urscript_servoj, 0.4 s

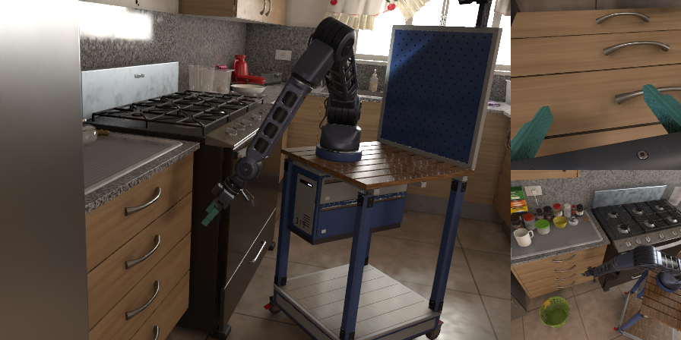R joints -44 54 -28 114 74 -9 -13, 835 72 719, 49 -31 -81, 54 84 0, 110. Camera 1530 1480 1338, -51 -82 -27, -86 51 7
servoj([-0.7631, 0.9463, -0.4897, 1.9872, 1.2910, -0.1583, -0.2214])
rq_move(0)

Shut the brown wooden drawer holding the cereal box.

halt
